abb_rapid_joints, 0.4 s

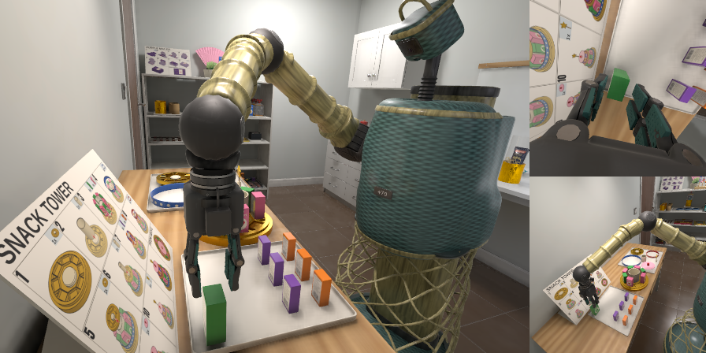R joints 124 5 48 77 -44 -68 -23, 830 91 119, 0 0 -100, -95 30 0, 44. Torso joints 464. Camera 1007 441 400, -58 -76 -29, -80 60 5
MoveAbsJ [124.1,4.8,48.4,76.5,-44.3,-68.4,-23.2], vmax, fine, tool0;
g_MoveTo 44.0;
Set_torso [464.3];

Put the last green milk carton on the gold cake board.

MoveAbsJ [122.6,4.3,47.2,77.4,-44.9,-65.7,-23.2], vmax, fine, tool0;
